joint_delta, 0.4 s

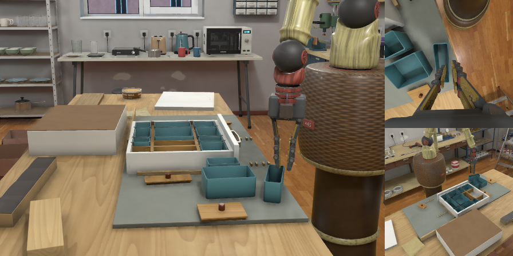R joints -30 23 43 91 1 22 -24, 475 258 108, 0 1 -100, -80 60 0, 16. Torso joints 364. Base. Camera 1141 1201 509, -38 -89 -27, -92 39 0

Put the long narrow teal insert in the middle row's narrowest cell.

R500530506481494487509500 B500500500
